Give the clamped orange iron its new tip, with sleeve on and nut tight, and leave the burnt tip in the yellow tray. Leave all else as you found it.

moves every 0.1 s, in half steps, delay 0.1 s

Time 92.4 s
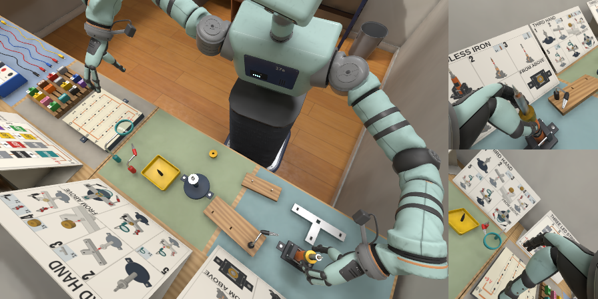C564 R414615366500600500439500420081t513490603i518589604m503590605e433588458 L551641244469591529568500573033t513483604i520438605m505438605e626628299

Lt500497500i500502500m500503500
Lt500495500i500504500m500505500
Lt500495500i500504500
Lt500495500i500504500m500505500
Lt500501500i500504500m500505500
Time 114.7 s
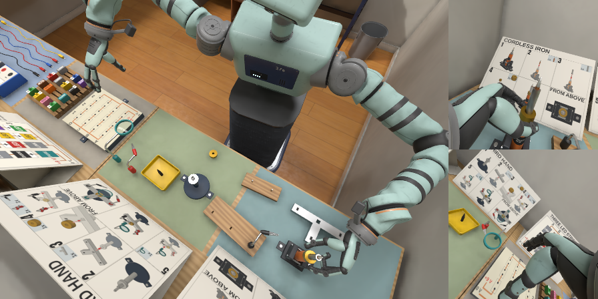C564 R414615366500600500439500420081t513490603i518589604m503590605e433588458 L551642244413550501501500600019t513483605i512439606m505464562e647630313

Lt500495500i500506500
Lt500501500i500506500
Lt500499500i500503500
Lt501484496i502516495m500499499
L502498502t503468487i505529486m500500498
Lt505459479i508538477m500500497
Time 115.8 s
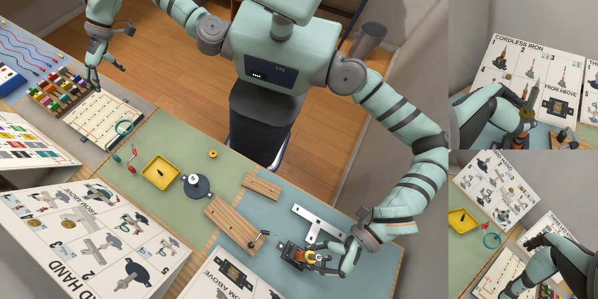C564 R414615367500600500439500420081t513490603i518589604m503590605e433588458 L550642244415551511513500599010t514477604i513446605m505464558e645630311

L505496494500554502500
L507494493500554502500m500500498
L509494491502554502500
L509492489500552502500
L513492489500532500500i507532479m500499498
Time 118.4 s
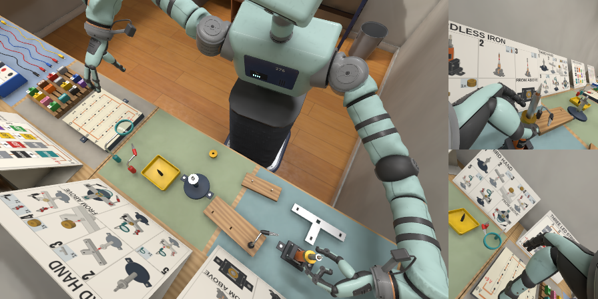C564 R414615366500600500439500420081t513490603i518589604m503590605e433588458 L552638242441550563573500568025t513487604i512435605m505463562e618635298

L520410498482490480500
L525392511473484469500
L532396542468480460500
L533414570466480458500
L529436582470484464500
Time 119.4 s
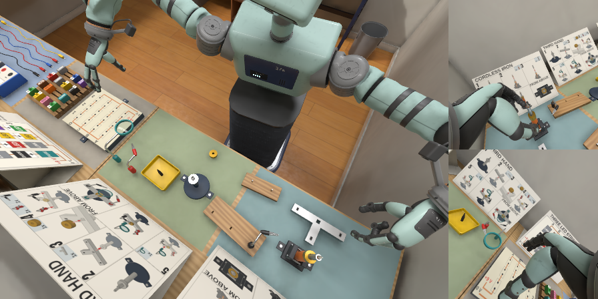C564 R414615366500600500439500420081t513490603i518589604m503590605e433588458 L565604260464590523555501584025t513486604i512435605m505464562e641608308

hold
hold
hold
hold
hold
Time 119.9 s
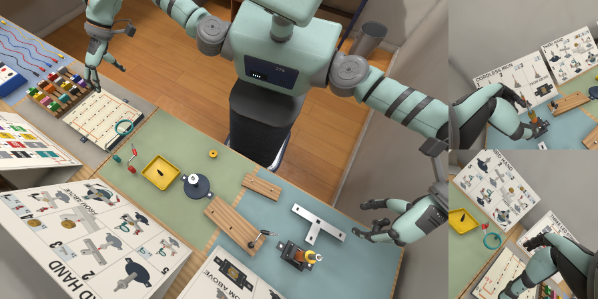C564 R414615366500600500439500420081t513490603i518589604m503590605e433588458 L565604261465591523555500584025t513486604i512435605m505464562e641607308

hold
hold
hold
hold
hold
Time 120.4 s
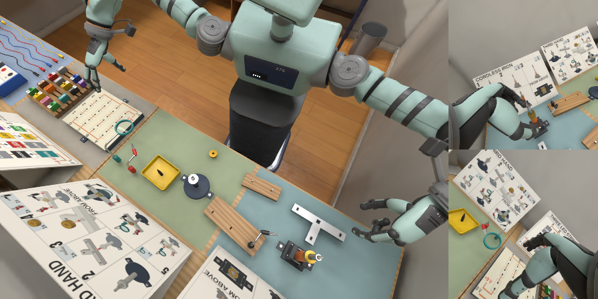C564 R414615366500600500439500420081t513490603i518589604m503590605e433588458 L565604261465591523555500584025t513486604i512435605m505464562e641607308

done
